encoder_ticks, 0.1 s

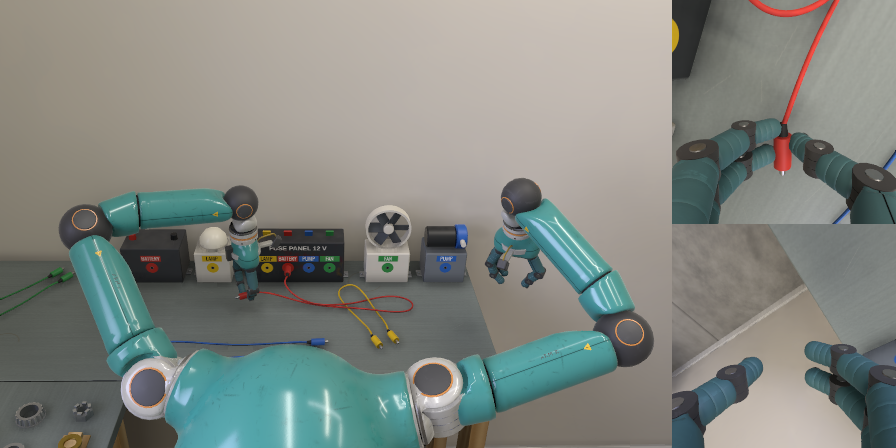R joints 138 106 -64 112 -78 108 151, 471 -388 138, 28 -11 -95, 38 92 0, 32, tips 0 -25 145, 12 24 147, -12 24 146. L joints -5 140 64 112 -57 83 -86, 442 184 54, 7 0 -100, -84 -53 -6, 7, tips 0 12 145, 12 -10 146, -12 -13 146. Torso joints 233. Base. Camera -678 -172 905, 86 12 -50, 15 -99 1
3620,3249,1321,3319,1162,3280,3769,32,0,-25,145,12,24,147,-12,24,146,1995,3636,2777,3328,1402,2993,1064,7,0,12,145,12,-10,146,-12,-13,146,233,0,0,2048

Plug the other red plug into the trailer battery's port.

3620,3249,1321,3319,1162,3280,3770,32,0,-26,146,12,25,147,-12,24,146,2051,3604,2734,3345,1402,3003,1296,0,0,-6,136,12,2,140,-12,1,140,233,0,0,2048
